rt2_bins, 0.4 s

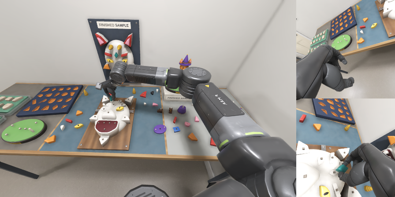R 599 8 127, 0 0 -100, 84 55 0, 8, tips 16 30 124, 16 61 125, 7 45 63, -10 43 55, -22 42 51. L 274 419 224, 0 0 -100, -100 0 0, 24, tips 15 -20 124, 15 -74 125, 6 -44 74, -10 -40 66, -21 -39 59. Base. Camera 90 -27 549, 69 -27 -68, -35 -94 2

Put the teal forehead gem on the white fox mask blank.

0 128 128 117 128 126 133 255 128 128 128 128 128 128 128 128 128 128 128 128 128 128 128 128 128 128 128 128 128 190 128 128 128 128 128 128 128 128 128 128 128 128 128 128 128 128 128 128
